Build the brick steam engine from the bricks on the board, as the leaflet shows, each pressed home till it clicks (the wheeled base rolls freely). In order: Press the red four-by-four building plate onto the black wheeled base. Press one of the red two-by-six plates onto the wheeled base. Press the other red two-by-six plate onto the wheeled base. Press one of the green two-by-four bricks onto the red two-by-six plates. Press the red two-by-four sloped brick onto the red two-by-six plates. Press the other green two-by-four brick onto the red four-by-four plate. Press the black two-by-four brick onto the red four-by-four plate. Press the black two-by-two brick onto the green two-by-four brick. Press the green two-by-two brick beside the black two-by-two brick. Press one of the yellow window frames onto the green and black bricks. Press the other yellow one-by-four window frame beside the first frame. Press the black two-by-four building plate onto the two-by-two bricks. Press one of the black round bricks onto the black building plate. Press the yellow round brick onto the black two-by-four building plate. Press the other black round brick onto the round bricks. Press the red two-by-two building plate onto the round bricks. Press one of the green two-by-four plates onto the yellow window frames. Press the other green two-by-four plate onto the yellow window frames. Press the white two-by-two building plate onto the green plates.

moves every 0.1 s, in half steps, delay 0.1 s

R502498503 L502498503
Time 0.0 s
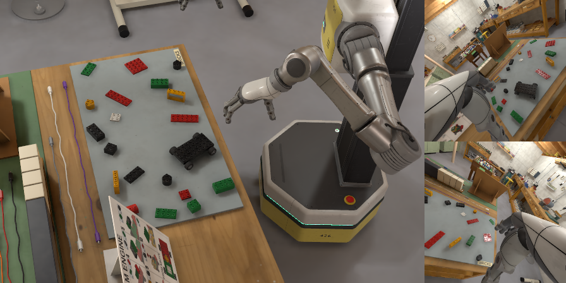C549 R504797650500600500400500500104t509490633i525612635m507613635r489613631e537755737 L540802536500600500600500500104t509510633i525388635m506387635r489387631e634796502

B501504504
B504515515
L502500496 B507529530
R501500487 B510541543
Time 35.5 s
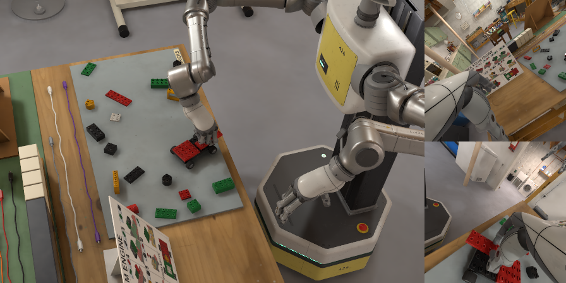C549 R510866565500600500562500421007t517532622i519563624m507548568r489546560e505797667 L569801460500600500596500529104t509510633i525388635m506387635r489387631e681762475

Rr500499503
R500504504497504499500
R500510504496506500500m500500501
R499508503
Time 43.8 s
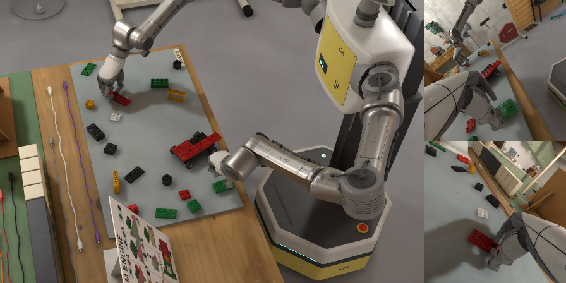C549 R429877626500600500442500418005t517535622i519566624m507547577r489544568e510799696 L524867528500600501545501410009t517467622i519431624m507453580r489457571e604789462

R515454493500496500500t500506498i500494498m500500497r500500497
R542446473500484500500t500504498i500496498m500500497r500500497
R570452450500470500500m500500497r500501498e504472507
R592468436500460500500t501505498r500501498e501480502
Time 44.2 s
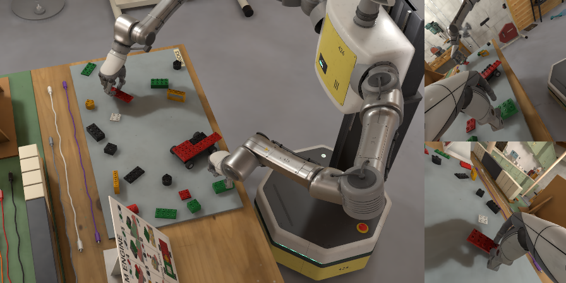C549 R433870623500600500447500415005t517535623i518566624m507547573r489544565e511795698 L524867528500600501545501410009t517467622i519431624m507453580r489457571e604789462

R603484427500450500500t501506498i501495498m500500498r500501498e497496492
R606492424499444498500i501494498m500501498r500501498e494508483
R608494423501440497500t501507498i501493498m500501498r500501498e488516470
R609494422501436497500t501508498i502492497m500501498e486516459
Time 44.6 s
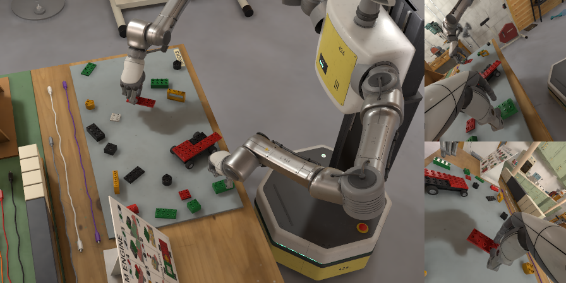C549 R453865608499600501478500402005t517535622i518566624m507548570r489545562e511792698 L524867528500600501545501410009t517467622i519431624m507453580r489457571e604789462

R609494422499436498500t501508497r500501499
R609494422499436498500t501508497i501492496m500500499
R608494423501440497500t501508497
R606494424501444497500e483512430
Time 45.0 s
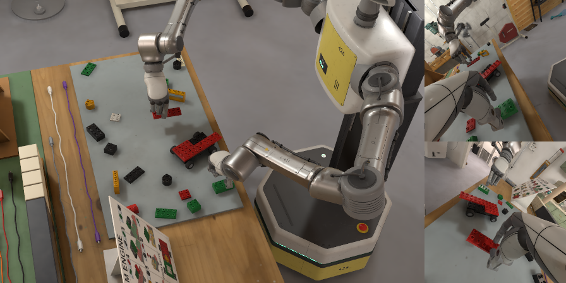C549 R478864590499600500530501405006t517535622i518566624m507549568r489547561e508795687 L524867528500600501545501410009t517467622i519431624m507453580r489457571e604789462

R602494429501452497500e487508428
R589498438501462497500e490512440
R573502451499474498500e494512449
R550510467499484498500
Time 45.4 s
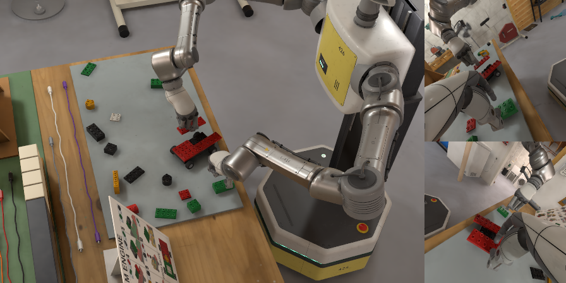C549 R498864576499600501558501419006t517535622i518566624m507549568r489547561e506796675 L524867528500600501545501410009t517467622i519431624m507453580r489457571e604789462

R527512483
R513510494
R504502500
hold
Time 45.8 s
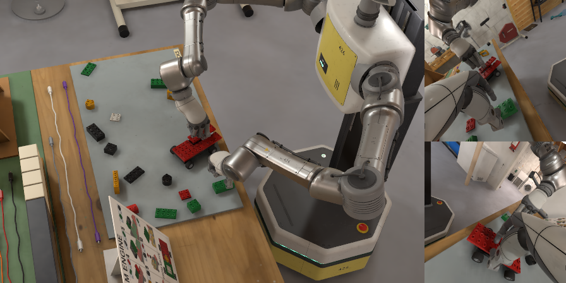C549 R503866572500600501562501422006t517535622i518566624m507549568r489547561e505798673 L524867528500600501545501410009t517467622i519431624m507453580r489457571e604789462

hold
R501504502497498499500
R500508504
R501506502
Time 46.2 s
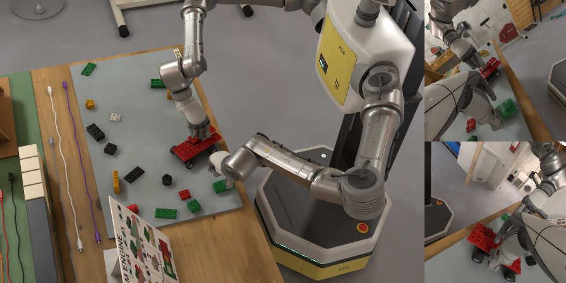C549 R503867572500600500563500422006t517535622i518566624m507549568r489547561e505798673 L524867528500600501545501410009t517467622i519431624m507453580r489457571e604788462

R502502499
R502502499
hold
R501502502
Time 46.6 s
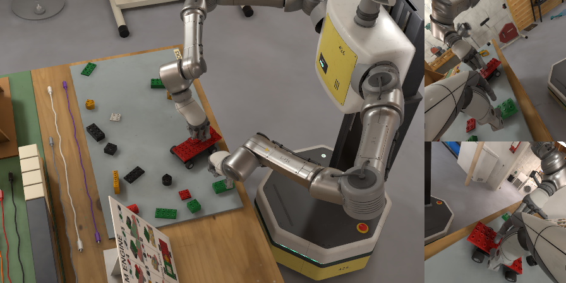C549 R503868571500600500563499422006t517535622i518566624m507549568r489547561e505800672 L524867528500600501545501410009t517467622i519431624m507453580r489457571e604788462

hold
hold
hold
hold
R502508503
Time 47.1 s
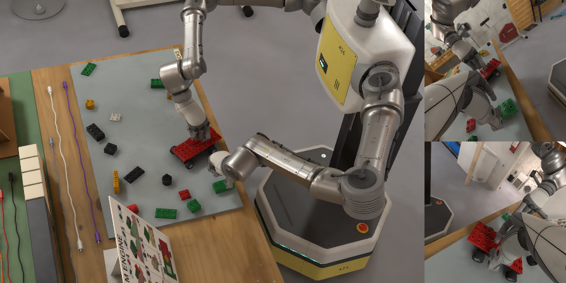C549 R503868571500600499563499422006t517535622i518566624m507549568r489547561e505800672 L524867528500600501545501410009t517467622i519431624m507453580r489457571e604788462

R502516503
R502522503
R501526502
R499526503
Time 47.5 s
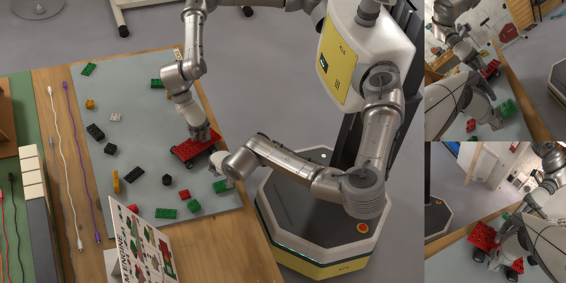C549 R503869571500600499562499422007t517534621i519566622m507549568r489547561e505801672 L524867528500600501545501410009t517467622i519431624m507453580r489457571e604788462

R500526504
hold
hold
R502516503
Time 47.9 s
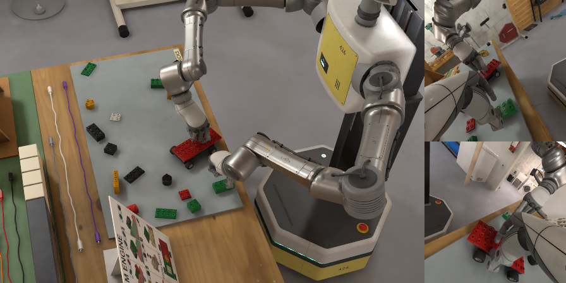C549 R503870571500600499562499422007t517534621i519566622m507549568r489547561e506801672 L524867528500600501545501410009t517467622i519431624m507453580r489457571e604789462

R502508503
R500502504
R502496503
R502496503
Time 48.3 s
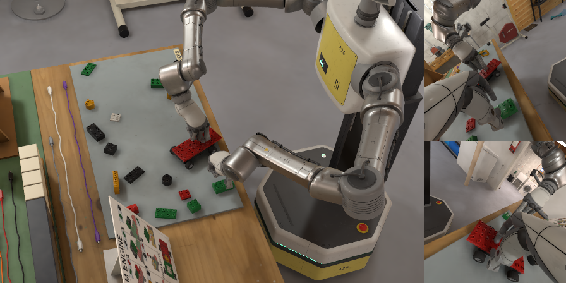C549 R503869571501600500562499422006t517535622i518566623m507549568r489547561e506801672 L524867528500600501545501410009t517467622i519431624m507453580r489457571e604789462

hold
hold
hold
hold
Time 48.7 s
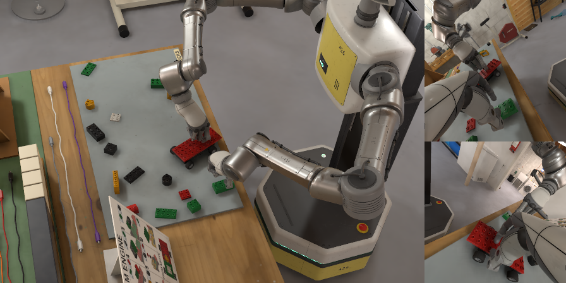C549 R503869571500600500563499422006t517535622i518566623m507549568r489547561e506801672 L524867528500600501545501410009t517467622i519431624m507453580r489457571e604788462

L502510503
L504520502498500501500
L504522502
L502518503
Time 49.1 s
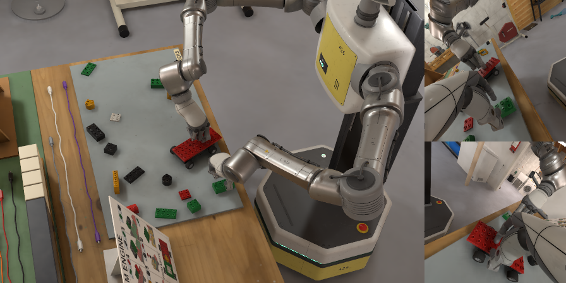C549 R503869571500600499563499422006t517535622i518566623m507549568r489547561e506801672 L524870528500600500545500410009t517467622i519431624m507453580r489457571e604790462

L502514503
L501510502
L501508502
L501506502
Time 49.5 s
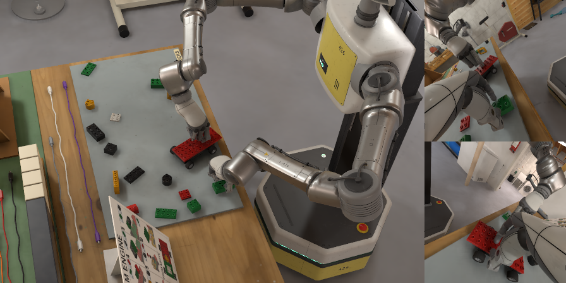C549 R503869571500600499563499422006t517535622i518566623m507549568r489547561e506801672 L524873528500600500545500410009t517467622i519431624m507453580r489457571e603792462

hold
L501502502
Li499500501
hold
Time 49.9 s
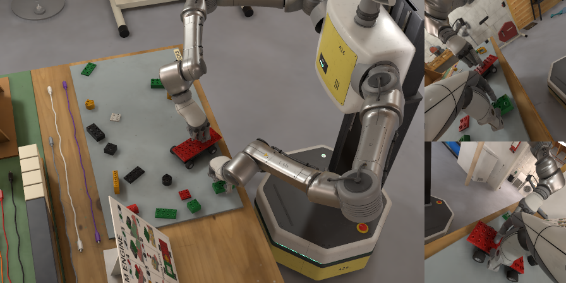C549 R503869571500600499563499422006t517535622i518566623m507549568r489547561e506801672 L524874528499600500545500410009t517467622i519432623m507453580r489457571e603792462

Lt500498500i499501501
Lt501495500i500504501
hold
Lt500500499i500505500
Lt500498499i500501499
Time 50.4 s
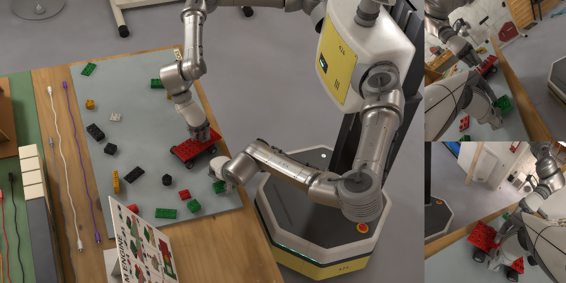C549 R503869571500600499563499422006t517535622i518565623m507549568r489547561e506801672 L524874528499600500545501411006t517466623i518434624m507453580r489457571e603792462

Lt501494498i501504498m500500499r500500499
L503502501t501490498i501506498m500500496r500500497
Lt501490497i501507497
Lt501491497m500500496r500500497
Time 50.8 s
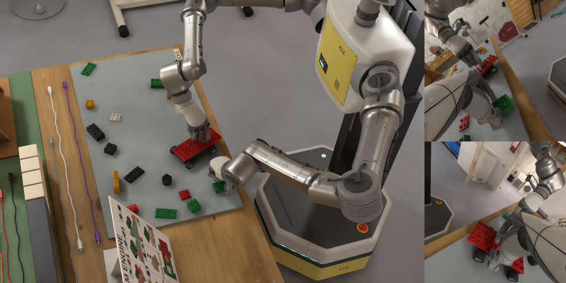C549 R503869571500600499563499422006t517535622i518565623m507549568r489547561e506801672 L524874528499600500545500411006t517466622i519435623m507453579r489457570e603792462

Lt501491497m500500497r500500497
Lt501491497m500500497r500500497
Lt501491497m500500497r500500497
hold
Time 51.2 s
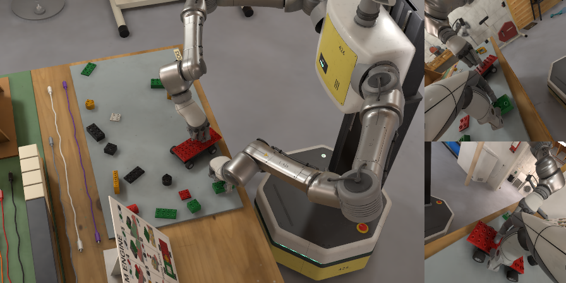C549 R503869571500600499563499422006t517535622i518565623m507549568r489547561e506801672 L524874528499600500544500410006t517466622i519435623m507453574r489457566e603792462

Rt500507498i501494498 Lt501491497m500500497r500499497
Rt500502499i500498499
R501496502t500499500i500501500 L501498502t501491497m500500497r500499498
R501492502 L502480503
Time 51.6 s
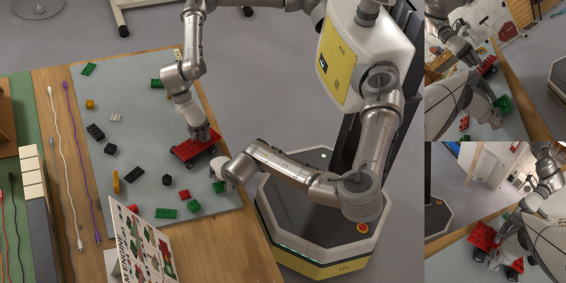C549 R503869571500600499563499422006t517535623i518566623m507549568r489547561e506801672 L524874528499600500544500410006t517466622i519435623m507453570r489456562e603792462

R500486504t500499500i500502500e499488498 L500458507t501492498i501506498m500499498r500499498
R498474511498502501500t500497500i500503500m500499502r500499502 L491434527500494500500t501495499i501504499r500498499e488466508
R492462522498508501500t499497500i499504500m500499506r500498505 L479426552499486498500i501503499m500499501r500499500
R477452546500526500500m500498508r500497507 L465446582499480498500i501504498m500500503r500500502
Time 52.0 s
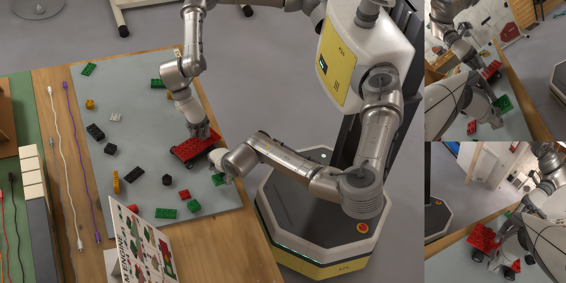C549 R503865572500600499562499421009t517533622i518568623m507548570r489546562e505798673 L523864531499600500547500412006t517465623i519434624m507452568r489454561e603788463

R462444567502544499500m499499508r500498507e513446575 L456472605500476500500t501495498i501505498m500500502
R457446580502558499500r500499505 L452492614501474502500t501494498i501506498
R454446584500566500500m500501503r500500503 L453498611499476503500t501493498m500500499r500499499
R455450586500568500500 L460504597499480503500t501492498i501508497m500499498r500499498
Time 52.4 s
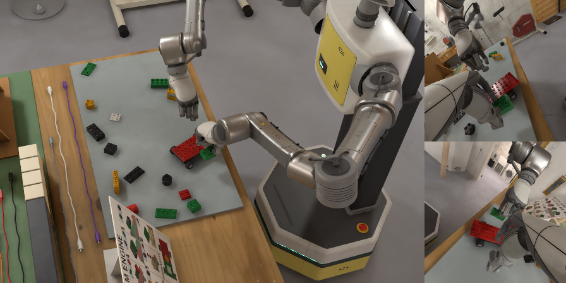C549 R494854587500600500531500405011t516531623i518571624m507546578r489543570e508788689 L513859553501600500562499422006t517465623i519434624m507452570r489454563e589787469

R455450581500566500500 L467506578501486502500t501492497i501508496
R460456571500554500500m500500501 L479514552501492502500t501492497
R469464558500540500500 L491516530t501492497m500500499
R478472543500526500500e520480530 L496512512t501493498i501507497
